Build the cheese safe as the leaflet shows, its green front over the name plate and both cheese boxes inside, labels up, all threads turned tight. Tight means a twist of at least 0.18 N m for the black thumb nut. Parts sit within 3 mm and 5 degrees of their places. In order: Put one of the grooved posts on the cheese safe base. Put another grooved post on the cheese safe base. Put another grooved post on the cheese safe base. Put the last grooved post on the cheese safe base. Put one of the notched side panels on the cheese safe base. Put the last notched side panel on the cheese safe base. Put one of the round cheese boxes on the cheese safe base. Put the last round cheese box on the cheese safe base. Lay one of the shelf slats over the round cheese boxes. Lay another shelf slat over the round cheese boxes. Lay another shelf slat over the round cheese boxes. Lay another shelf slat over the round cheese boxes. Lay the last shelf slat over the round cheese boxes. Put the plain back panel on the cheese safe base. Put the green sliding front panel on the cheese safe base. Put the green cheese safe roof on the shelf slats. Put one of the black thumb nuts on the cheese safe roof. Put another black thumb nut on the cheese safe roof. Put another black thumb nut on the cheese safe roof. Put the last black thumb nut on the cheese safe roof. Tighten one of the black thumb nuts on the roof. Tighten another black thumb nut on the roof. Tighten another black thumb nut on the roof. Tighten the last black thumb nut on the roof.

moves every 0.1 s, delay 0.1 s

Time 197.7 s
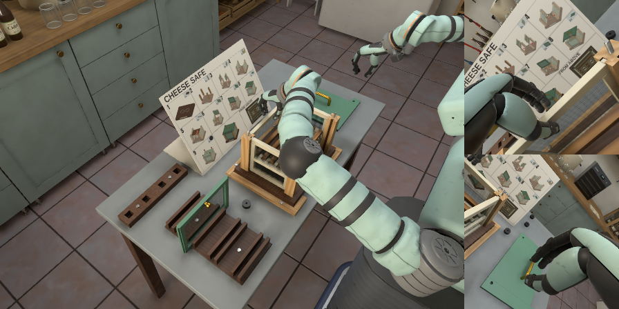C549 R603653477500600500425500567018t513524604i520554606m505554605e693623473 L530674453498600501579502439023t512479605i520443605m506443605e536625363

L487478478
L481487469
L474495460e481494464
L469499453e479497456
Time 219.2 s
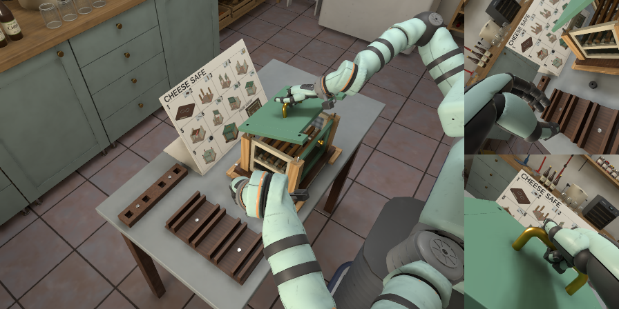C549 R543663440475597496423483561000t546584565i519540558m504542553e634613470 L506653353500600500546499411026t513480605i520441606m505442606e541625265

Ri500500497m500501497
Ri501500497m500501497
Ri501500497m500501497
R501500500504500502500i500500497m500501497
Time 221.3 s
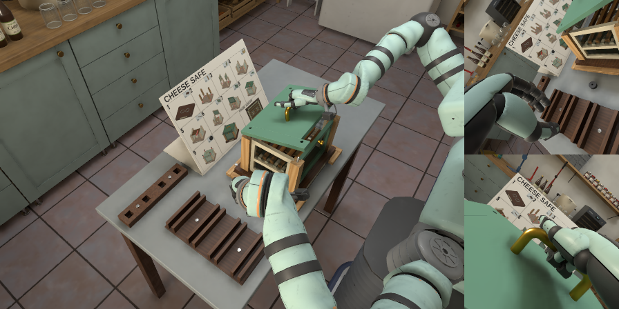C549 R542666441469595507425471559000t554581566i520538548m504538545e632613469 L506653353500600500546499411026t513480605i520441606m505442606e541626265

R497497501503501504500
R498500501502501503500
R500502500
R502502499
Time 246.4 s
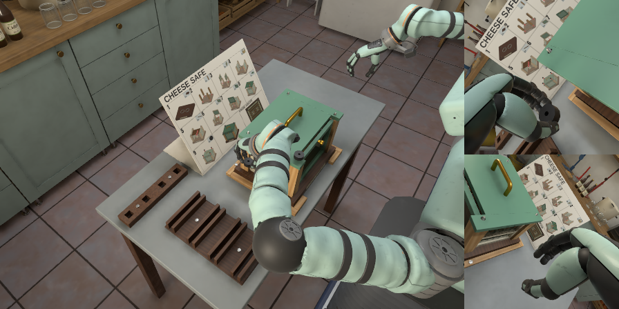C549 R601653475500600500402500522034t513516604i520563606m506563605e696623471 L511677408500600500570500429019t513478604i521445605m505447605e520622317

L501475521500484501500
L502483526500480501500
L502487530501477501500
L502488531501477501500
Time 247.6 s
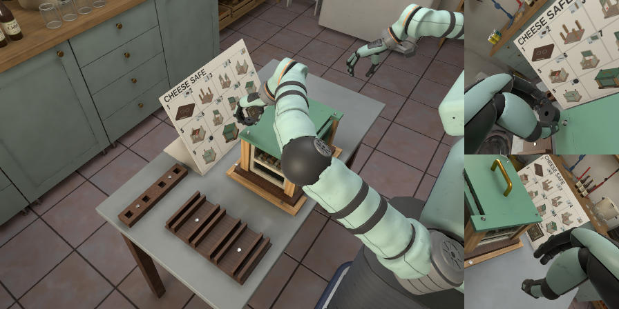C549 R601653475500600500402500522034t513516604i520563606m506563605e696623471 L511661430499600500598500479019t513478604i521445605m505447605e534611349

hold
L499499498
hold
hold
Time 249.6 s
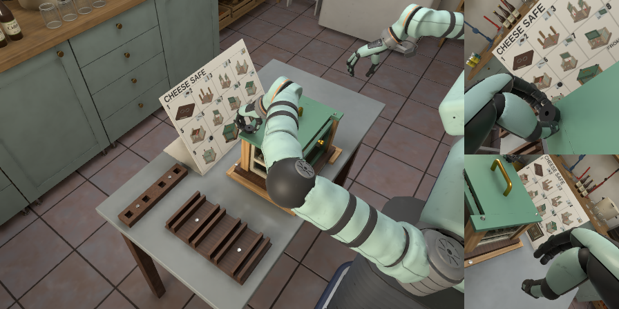C549 R601653475500600500402500522034t513516604i520563606m506563605e696623471 L512669430501600504585501447019t513478604i520445606m506446605e525619340

L499499499501557500500
L499499499501557500500
L499499499501556499500
L500499500500554499500
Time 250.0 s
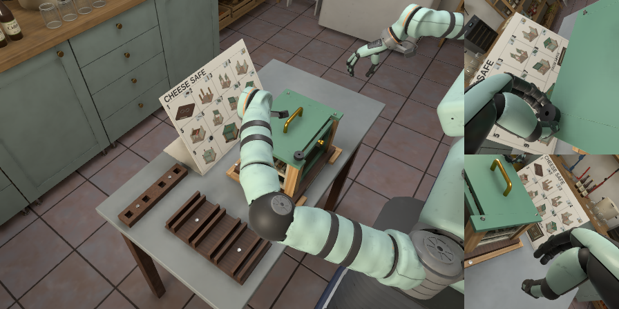C549 R601653475500600500402500522034t513516604i520563606m506563605e696623471 L511669430503600500515500401019t513478604i520445606m506447605e519632333

L501499500500549499500
L502499499501530499500
L502499498501511499500
hold
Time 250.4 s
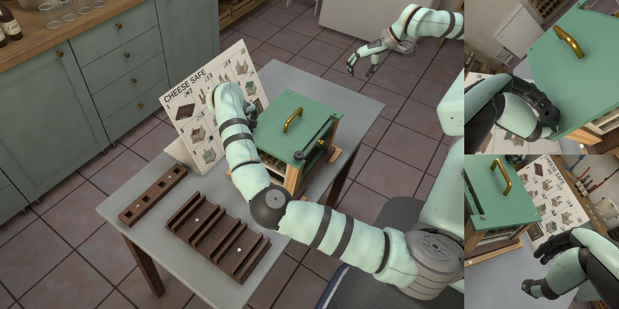C549 R601653476500600500402500522034t513516604i520563606m506563605e696623471 L511669430504600499451501413019t513478604i520445606m506447605e521641344

hold
hold
hold
R492501499t500498500i500501500m500501500 Lt500493498i499505498m500502499
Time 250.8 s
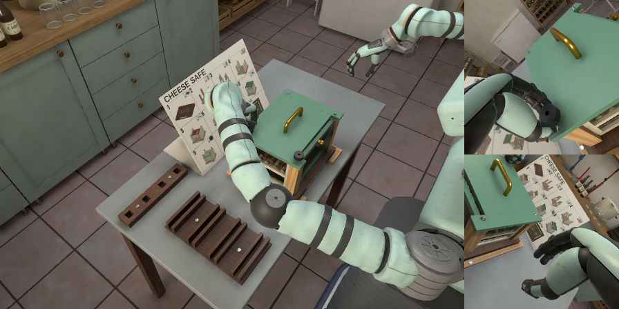C549 R601653475500600500402500522034t513516604i520563606m506563605e696623471 L511669430505600499449501414019t513478604i520445606m506447605e521641345

R482504499 Lt500499500i500500501m500501500
R470506500e472482506 Lt500501500i500499500m500499500
R461508501500500500500m500501500 L500498498t500501500i500498500m500498500
R453510502 L500498498t500502500i500498499m500497500
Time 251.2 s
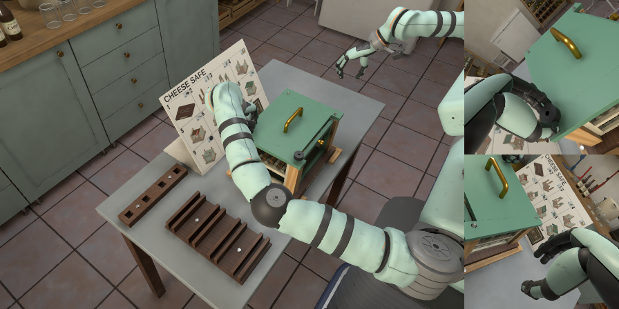C549 R591656476500600500402500522036t513515604i520564606m506564605e689619473 L511669430504600499449501414022t513480604i520443606m506446606e521641345

R446513502 L500496498t500503500i500497500m500497500
R445513502 L501488499t500506500i500494500m500491500
R448512501 L501479497500499500500t500503500
R459509500 L501473492500496500500m500495500
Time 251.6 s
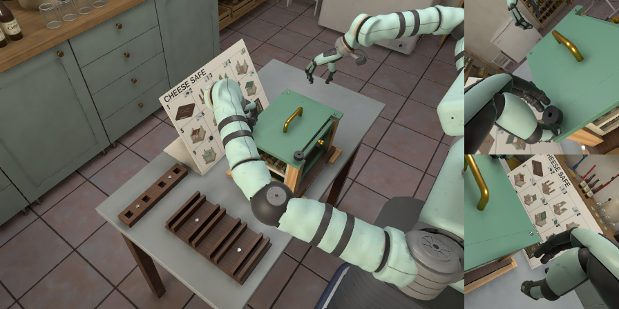C549 R567662477501600499402501522037t513514604i520564606m506564605e667613476 L511666430504600499450501414032t513484604i520439606m506439606e521640345

R470506500 L501471485500492501500i500499500m500499500
R484502499 L501479475500485501500m500501500
L501488466500479500500i500501499e490488453
L500493457500474500500
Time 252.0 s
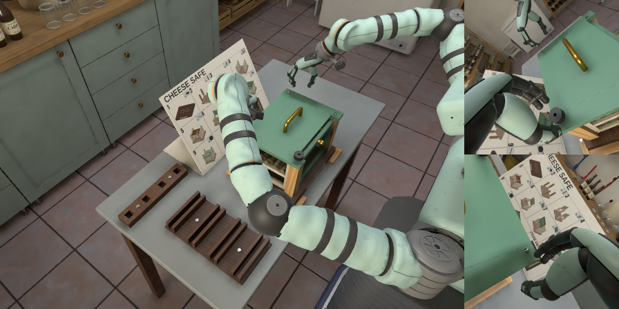C549 R556665477501600499402501522037t513514604i520564606m506564605e653613475 L511656422503600499466500406034t513484604i520437606m506437606e519634337

R501498499 L500496451500470500500
L500497448500468500500
L500497448499468500500
L500496449499468500500
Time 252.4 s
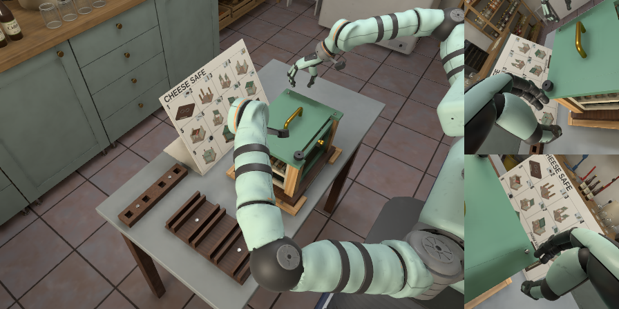C549 R556665477500600500402500522037t513514604i520564606m506564605e653614475 L511655401502600501511501401034t513484604i520438605m506437605e519628309

L500496449499468500500
L499496449499467501500
L499496449498467501500
L500496450498468500500
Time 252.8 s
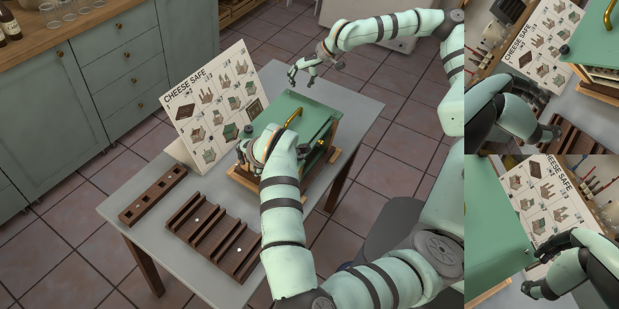C549 R556665477500600500402500522037t513514604i520564606m506564605e653614475 L511654382500600502552501414034t513484604i520438605m506437605e527623287

L500496454498470500500
L499497462498476500500
L499498472498482500500
L500498485499490500500
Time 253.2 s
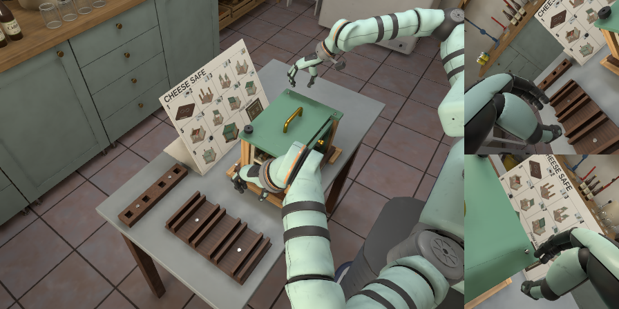C549 R556665477500600500402500522037t513514604i520564606m506564605e653614475 L510653360500600500585501447034t513484604i520438605m506437605e534623275

hold
hold
hold
hold
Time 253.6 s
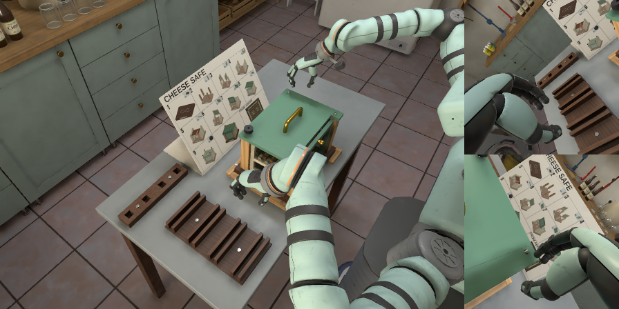C549 R556665477500600500402500522037t513514604i520564606m506564605e653614475 L510653358500600500588500452034t513484604i520438605m506437605e536623273

hold
R502498500 L502498500
hold
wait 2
B502498500
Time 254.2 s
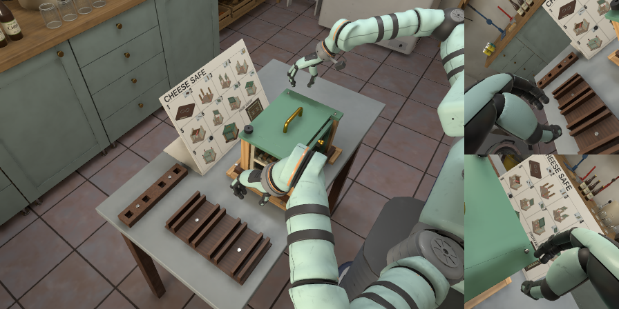C549 R556665477500600500402500522037t513514604i520564606m506564605e653614475 L510653358500600500587500452034t513484604i520438605m506437605e536623273

B507490500
B514480501
L502498505499500500500 B521470501
B528462500
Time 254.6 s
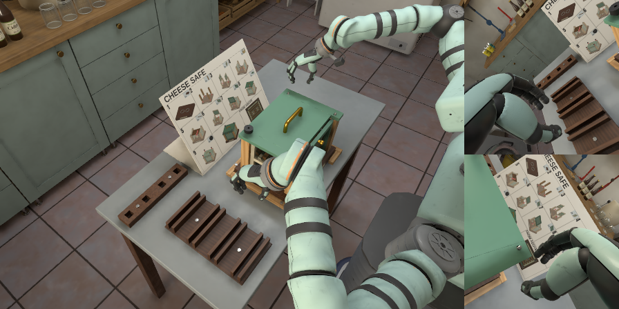C549 R556664483500600501402500521037t513514604i520564606m506564605e653614481 L511653364500600500588500452034t513484604i520438605m506437605e536623279

B533455501
B535451501
B536450501
L503498498 B535451501
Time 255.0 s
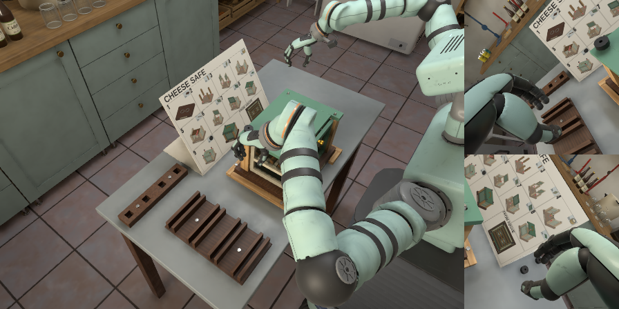C549 R557665510500600500402500521037t513514604i520564606m506564605e653614504 L511653390500600499588500452034t513484604i520438605m506437605e536623302

B533454501
B529459501
B524466500
B517476500
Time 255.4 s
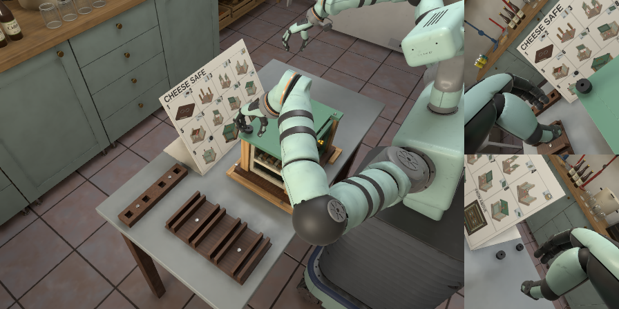C549 R557665533500600499402500521037t513514604i520564606m506564605e654614529 L512653414500600499588500452034t513484604i520438605m506437605e538623326

B510487500
hold
hold
hold
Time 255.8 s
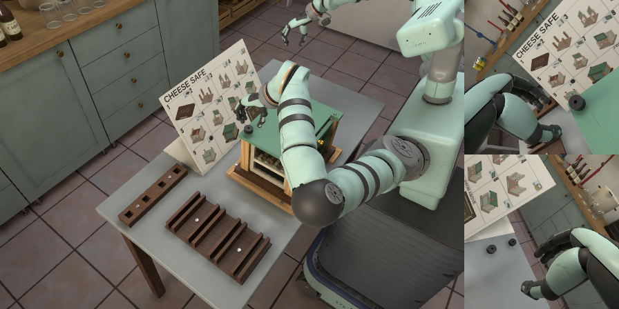C549 R557665539500600500402500521037t513514604i520564606m506564605e654613537 L513653420500600499588500452034t513484604i520438605m506437605e538623334

hold
hold
hold
hold
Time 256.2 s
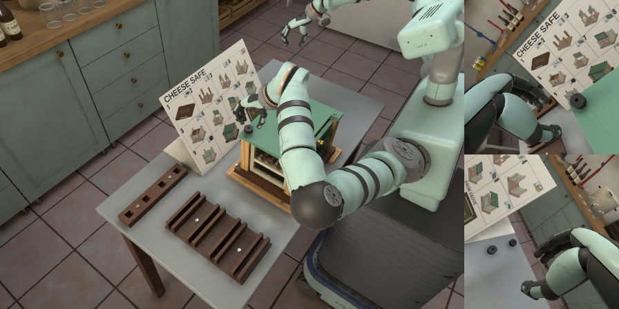C549 R557665539500600500402500521037t513514604i520564606m506564605e654614537 L512653419500600499588500452034t513484604i520438605m506437605e538623334

hold
hold
hold
R494506500
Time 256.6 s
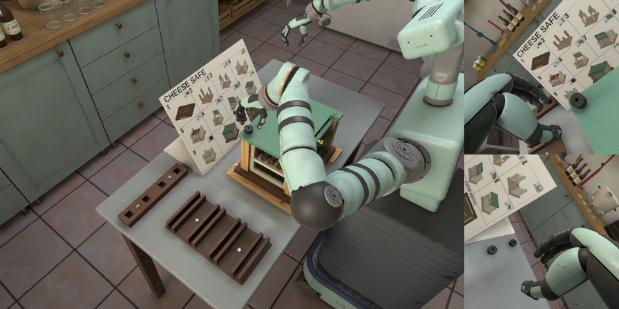C549 R557665538500600500402500521037t513514604i520564606m506564605e654614537 L512653419500600500588500452034t513484604i520438605m506437605e538623334

R486515501
R478524501
R471531501
R464538502
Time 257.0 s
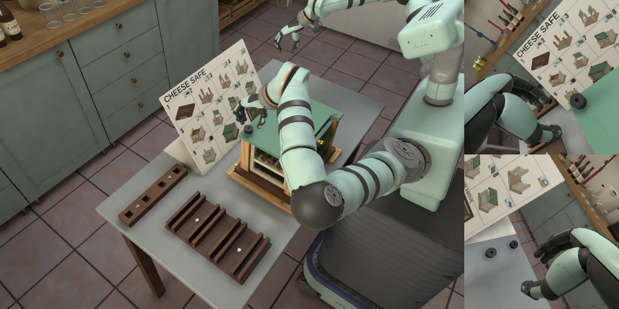C549 R550673539500600500402501521037t513514604i520564606m506564605e647616537 L512653419500600499588500452034t513484604i520438605m506437605e538623334

R460543502
R458545502e453532490
R458545502e452538486
R459544502e454543482
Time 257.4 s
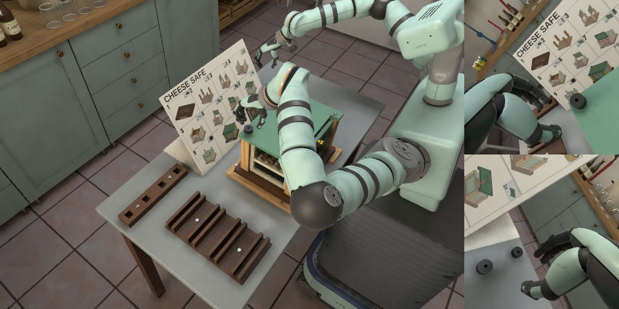C549 R531693540501600499402501521037t513514604i520564606m506564605e628628535 L512653419500600499588500452034t513484604i520438605m506437605e538623334

R461541502
R468534501
R477524501
R489513500
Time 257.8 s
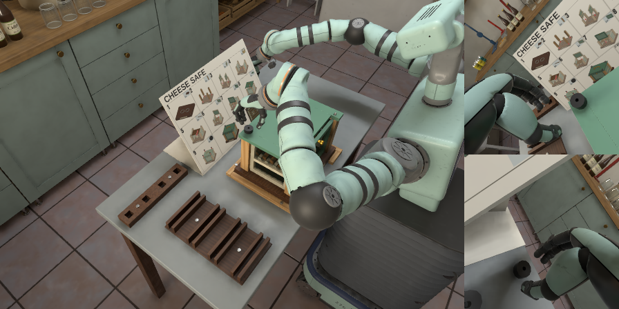C549 R516709541501600499402501521037t513514604i520564606m506564605e610646526 L512653419500600499588500452034t513484604i520438605m506437605e538623334

hold
hold
hold
R502498500
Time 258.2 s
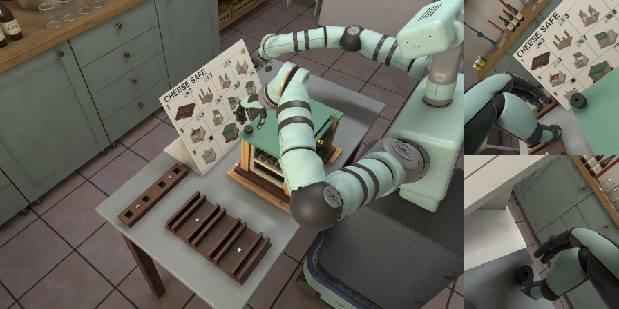C549 R514712541500600500402500521037t513514604i520564606m506564605e607651522 L512653419500600500588500452034t513484604i520438605m506437605e538623334

hold
R502498500
hold
R503498500
hold
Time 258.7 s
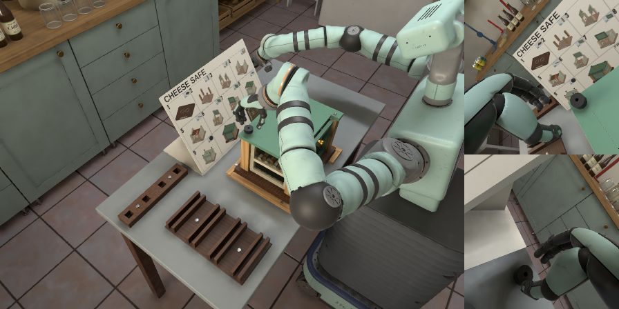C549 R513712541500600500402500521037t513514604i520564606m506564605e607651522 L512653419500600499588500452034t513484604i520438605m506437605e538623334

hold
hold
R503506499500501500500
R503513499
R503513499
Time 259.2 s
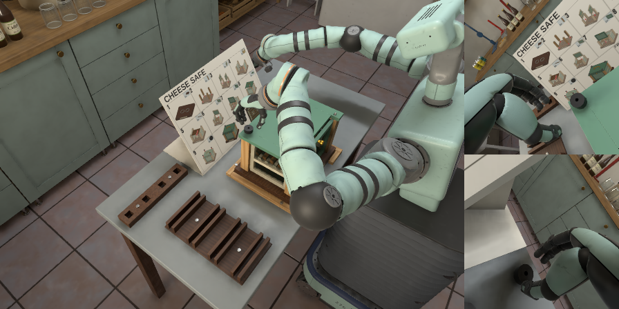C549 R514713541500600500402500522037t513514604i520564606m506564605e607652522 L512653419500600500588500452034t513484604i520438605m506437605e538623334

R503510499
R503504499501500501500
R502500499
R502498499500500500500
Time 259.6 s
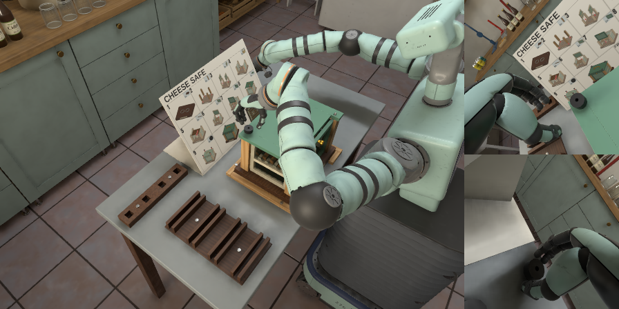C549 R514718541500600500402500522037t513514604i520564606m506564605e607655522 L512653419500600499588500452034t513484604i520438605m506437605e538623334

hold
hold
R502499500t500503500i500496500m500497500
Rt500508500i500494500m500492500
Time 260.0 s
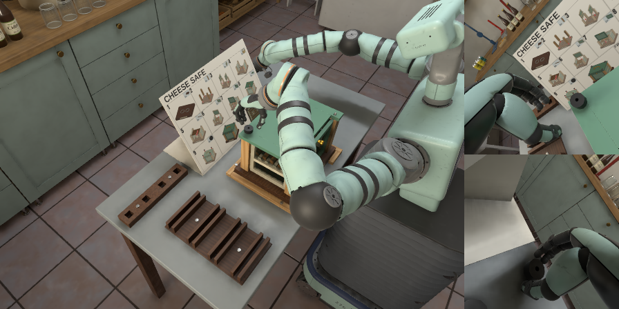C549 R514718541500600500402500522037t513514604i520564606m506564605e607655522 L512653419500600500588500452034t513484604i520438605m506437605e538623334

R503499499t500511500i500494500m500489500
R503499499i500493500m500495500
Rt500503501i500494500m500495500
R502498499t500501499i499497499m500498499
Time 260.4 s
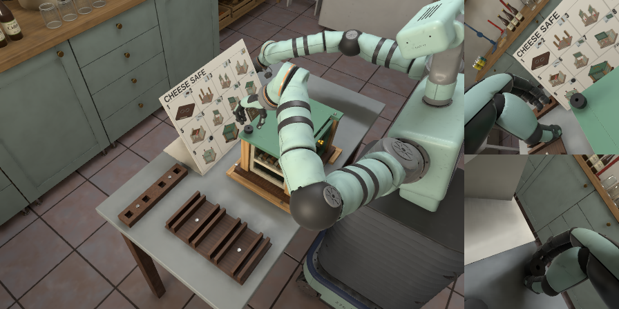C549 R514718541500600500402500522022t513522604i520557606m506556606e607655522 L512653419500600500588500452034t513484604i520438605m506437605e538623334

R502490500t501506498i499497498m500496498
R502480500t501509497i499497498
R503467499t501511497i499495499m500496498
R503457499t501510498e502477502
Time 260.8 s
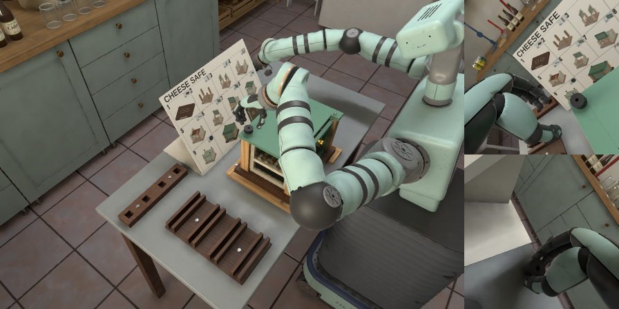C549 R514715541500600500402500522021t513522604i520556605m506555605e607653522 L512653419500600499588500452034t513484604i520438605m506437605e538623334

R502447499m499495499e501473499
R502441499e501473497
R502439499e500475495
R502438500e498477492
